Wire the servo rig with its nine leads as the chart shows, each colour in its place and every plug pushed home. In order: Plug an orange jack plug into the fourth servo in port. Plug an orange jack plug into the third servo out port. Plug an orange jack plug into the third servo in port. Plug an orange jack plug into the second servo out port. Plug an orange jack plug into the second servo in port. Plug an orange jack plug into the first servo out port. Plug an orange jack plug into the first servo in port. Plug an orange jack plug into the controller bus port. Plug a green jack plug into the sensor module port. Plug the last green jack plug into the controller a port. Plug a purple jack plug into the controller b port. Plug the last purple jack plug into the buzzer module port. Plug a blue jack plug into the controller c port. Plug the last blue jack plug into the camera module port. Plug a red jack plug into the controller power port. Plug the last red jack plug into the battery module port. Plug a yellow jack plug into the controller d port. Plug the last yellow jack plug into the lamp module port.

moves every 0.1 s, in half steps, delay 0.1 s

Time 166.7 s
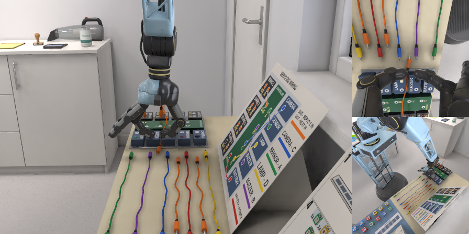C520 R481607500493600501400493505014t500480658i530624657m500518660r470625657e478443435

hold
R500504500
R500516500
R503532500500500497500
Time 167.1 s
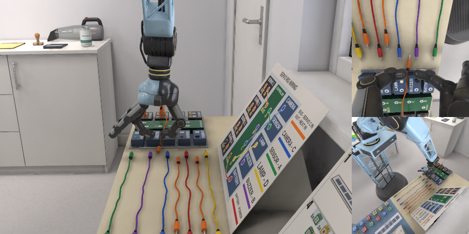C520 R481607500493600500400493505014t500480658i530624657m500518660r470625657e478443435

R503542500
R502540501e511532512
R502530501e509528505
R501520498e505516507
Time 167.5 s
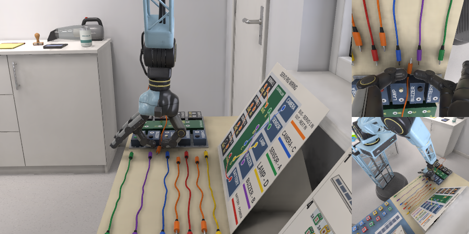C520 R482615500494600500400494505014t500480658i530624657m500518660r470625657e480448438

R500510500
hold
hold
hold
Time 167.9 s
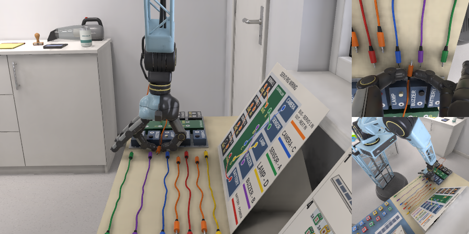C520 R482617500495600500400495505014t500480658i530624657m500518660r470625657e481451439

Rt500501500m500498500
Rt500505500m500495500
Rm500495500
Rm500495500
Rt500502499m500495497r500499501
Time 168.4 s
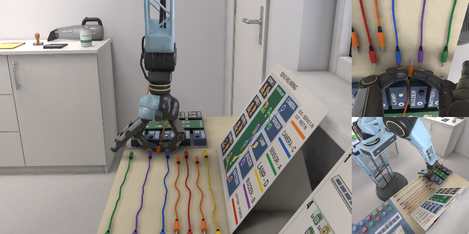C520 R482617500495600500400495505007t500483658i530624657m500514661r470625657e481450439

Rt500508495i500495505m500484490r500494505
Rt500515490i500493506m500475482r500493506
Rt500517488i500493506m500473480r500492506
R500496500t500518489i500492506m500473481r500492506
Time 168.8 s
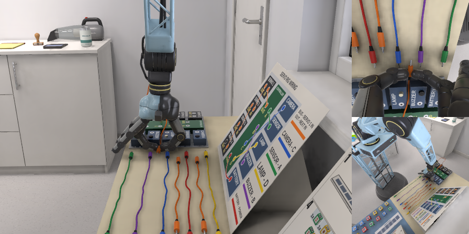C520 R482617500495600500400495505003t500485657i530620661m500511659r470620661e481450439

R499482502503500500500i500492506m500473482r500492506
R499466504506500500500t500517490i500492506r500492505
R499454507510500501500i500492505r500492505
R499452513513500501500i500492505r500492505
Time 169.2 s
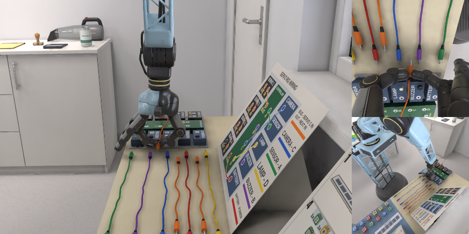C520 R482611501495600504400495505003t500486657i530610669m500512659r470609669e479446435

R498460527519502503500i500494504r500492505
R494470543526502504500i500493504r500492505
R492484554532500506500i500495502r500491504
R491494562533500508500i500498501
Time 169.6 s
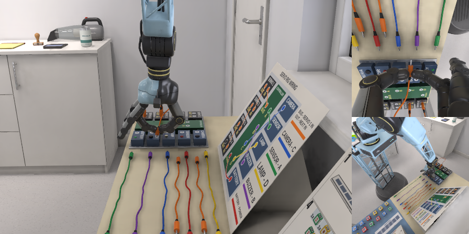C520 R481605507493598518400493505003t500486657i530602673m500512659r470601674e479443429

R490500566535502509500i500497501r500495502
R492500567535502509500i500496502
R490500566536502507500
R492500564536502507500
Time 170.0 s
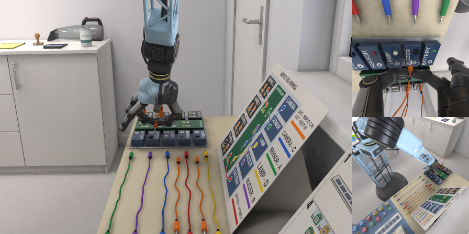C520 R480604522488591540401486503002t500486657i530598675m500512659r470595676e482454418

R491502559532502506500i500498501
R493500547526504507500
R496500529516502503500
R496500510507500501500
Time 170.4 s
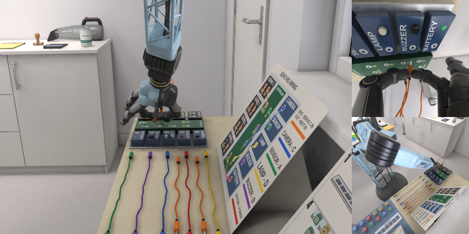C520 R478603533485580558402481502002t500486657i530596676m500512659r470594676e485470408

R499500502
hold
hold
hold
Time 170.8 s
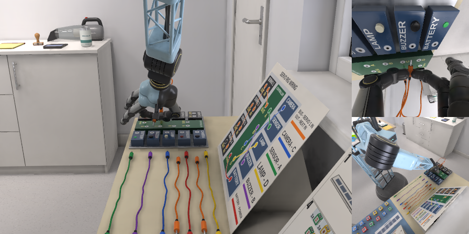C520 R478603534485579559402481501002t500486657i530596676m500512659r470594676e485473406

Rt500517489i500516491r500514493
Ri500518490r500518490
Ri500517489r500517490
Ri500515489r500517488
Ri500512490r500514489
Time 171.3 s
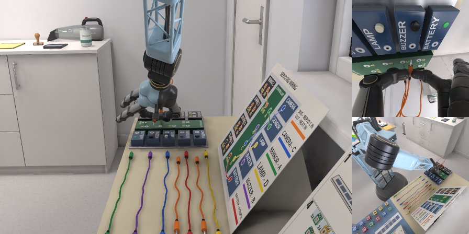C520 R478603534485579559402481501002t500486657i530613666m500512659r470611667e485473406

Ri500511491r500512491
Rr500507494
Ri500505495
hold
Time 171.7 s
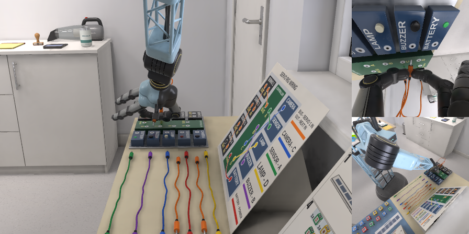C520 R478603534485579559402481501002t500486657i530624658m500512659r470625657e485473406

hold
R500514494497500500500
R499528489492500501500
R499526486490498499500
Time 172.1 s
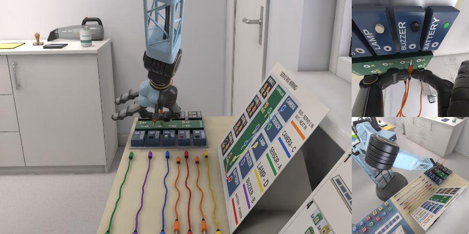C520 R478604533485580558402481501002t500486657i530624658m500512659r470626656e485473407

R500512482487498497500
R500498479478496494500
R500488482471494491500
R500488476464494490500
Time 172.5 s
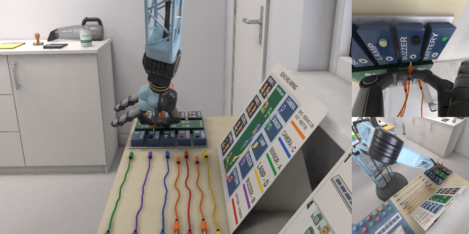C520 R478607530486585550401483501003t500486657i530624658m500512660r470626656e485467414

R499488470462496488500
R498492472467498490500
R498494477471498491500
R501478487481498494500
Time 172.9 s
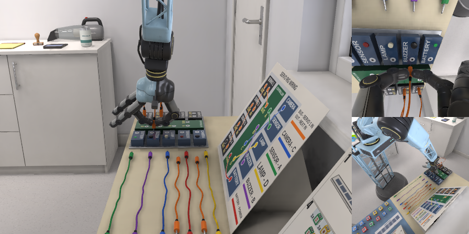C520 R477606525491596528400490501004t500486658i530623658m500513661r470626656e481450434

R503458500495498496500
R505436515508492494500
R512426532514482491500
R522450551511468494500
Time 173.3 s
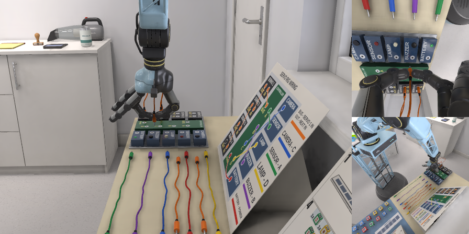C520 R478598524495597523400495499003t500486657i530623658m500512661r470626656e477441437

R531482564504458498500
R536502571502452501500
R535500581502448501500
R539500587503444500500
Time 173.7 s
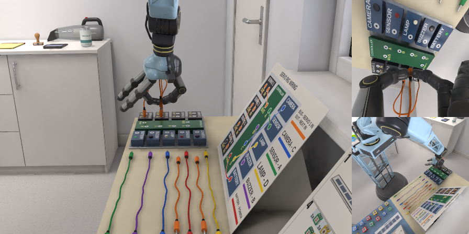C520 R484591536490596526404498471003t500486657i530623658m500512661r470626656e481451431

R543502591501442498500
R545502595501440498500
R540512585500446500500
R531532564500456500500
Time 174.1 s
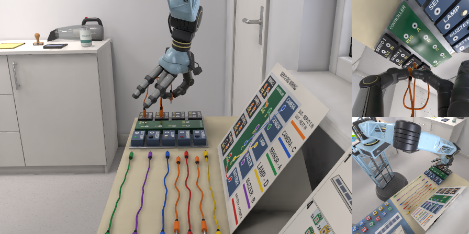C520 R493591555480596520425498434003t500486657i530623658m500512661r470626656e485472441

R518546540501472498500
R508546518
R502534504
R500518500
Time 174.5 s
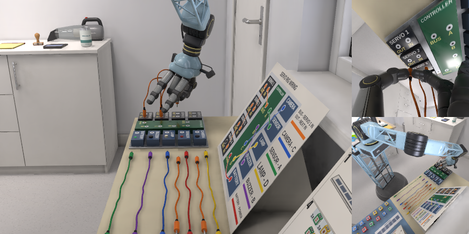C520 R498600564475596515442498419003t500486657i530623658m500512661r470626656e484487453

hold
hold
hold
R500504500497500497500
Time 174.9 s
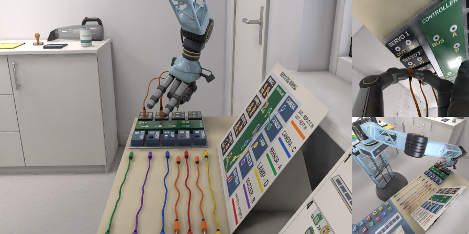C520 R498601564476596516441499419003t500486657i530623658m500512661r470626656e484487453

R500508500493500496500
R499510502493500496500
R499512502493500496500
R500514500
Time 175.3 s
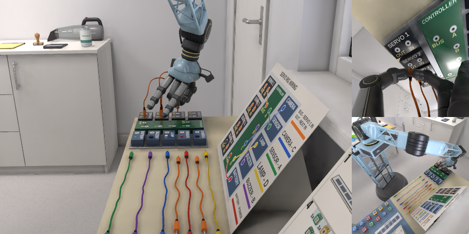C520 R498603564478597512441497419003t500486657i530623658m500512661r470626656e484486456

R500516500
R501518498
R501520498
R500520500
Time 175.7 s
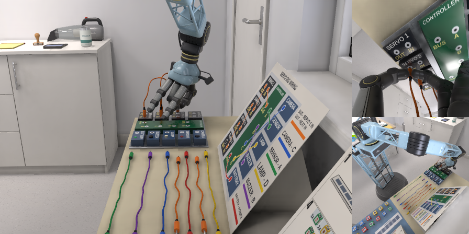C520 R498606564479597510441496419003t500486657i530623658m500513661r470626656e483488459

R498522499
R498518499
hold
hold
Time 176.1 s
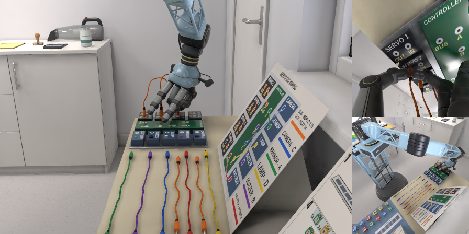C520 R498607564479597511441496419004t500486657i530623658m500513661r470626656e483489459

R498512499t500509495i500502498m500484491
R498510499t500499500i500501500m500499500
R498506499m500500501
R500504497t500499500m500501500
R500498500t500499500i500500501
R501492498t500498500i500497503m500502500
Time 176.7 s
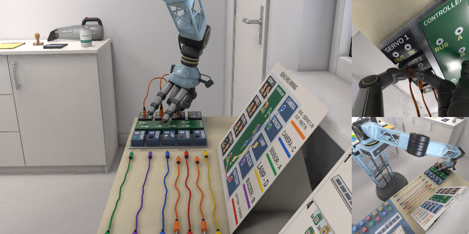C520 R498608564479597510441496419005t500485657i530623658m500513661r470626656e483489459

R509480492t500495500i500498502m500504500
R520464486t500496500i500500499m500504500
R526440483t500498500
R528422480i500504497m500501499r500499501
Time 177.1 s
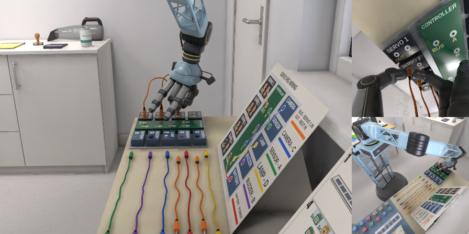C520 R500604562479597510441496419012t500481657i530621661m500516661r470626656e484487457

R527414463500506500500
R523420440498514499500t500500501
R507454410495528496500
R492488387492538493500
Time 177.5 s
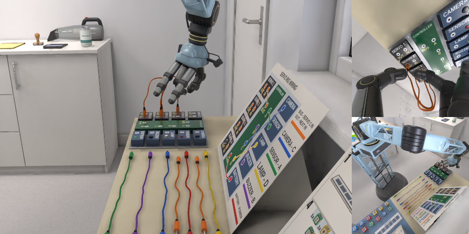C520 R505587554480597511437496422013t500481657i530623658m500517660r470625656e485474447

R483508374492544493500
R484512372491544492500
R484512372490546494500
R483512374490546494500
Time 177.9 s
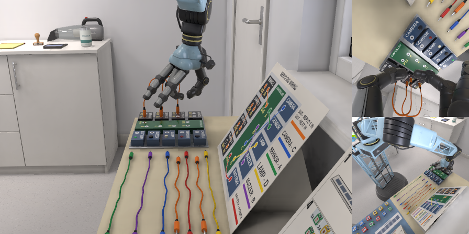C520 R502587530490599511417497445013t500481658i530624657m500517660r470625656e483458429

R484512372490544496500
R484512372489544498500
R484516375489544498500
R485522381489542498500
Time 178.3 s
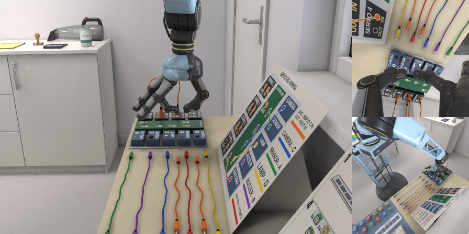C520 R499590503496600506403498476013t500481658i530624657m500517660r470625656e478443417

R489544403490532499500
R494564431493518499500
R496570462496508502500
R497554482
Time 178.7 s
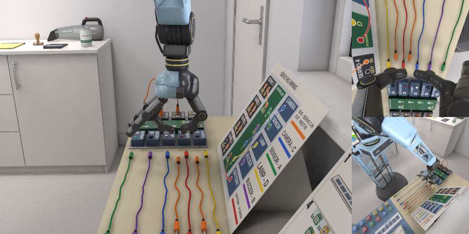C520 R496599482498600501400498499013t500481658i530624657m500517660r470625656e477440413

R498530493
R501510498498500499500
hold
R500498500
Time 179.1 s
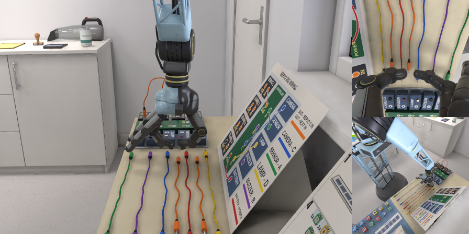C520 R496607480498600500400498501013t500481658i530624657m500517660r470625656e479445415

R500502500
R500516500
R503534500
R502544501
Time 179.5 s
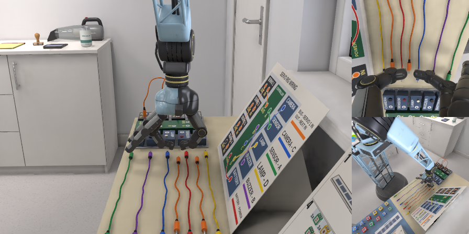C520 R496608480498600500400498501013t500481658i530624657m500517660r470625656e479446415

R500544500
R498534499
R500522500
R500510500
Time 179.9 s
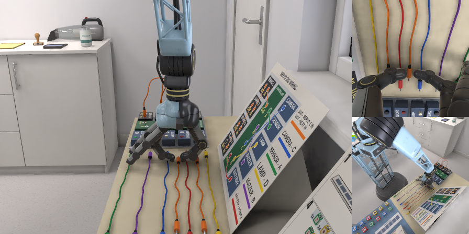C520 R496617480498600500400498501013t500481658i530624657m500517660r470625656e482452418

Rr500499501
hold
Rt500499501r500498502
Rr500497503
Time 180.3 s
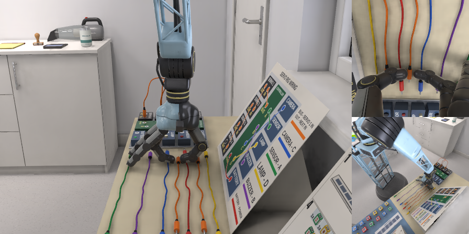C520 R496617480498600500400498501012t500482657i530624657m500517660r470626655e482453418

hold
Rt500498501
R500506500500500500500t500500501m500499500
Rt500504501m500496500r500498501
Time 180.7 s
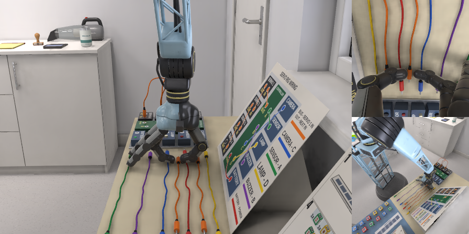C520 R496617480498600500400498501012t500481657i530624657m500517660r470626656e482453418

Rm500495500r500499501
Rt500504501m500495500
Rt500499500m500495500
Rt500504497i500498502m500492495r500496503
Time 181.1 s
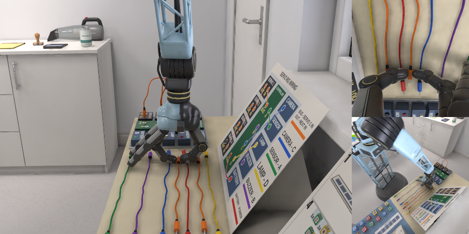C520 R497617480498600500400498501006t500484658i530624657m500514660r470626656e482453417

Rt500512493i500493506m500481488r500494505
Rt500516491m500476484r500493506
R498502499t500513493i500492506m500480488r500493506
R497492500t500513493i500492506m500479487r500493506
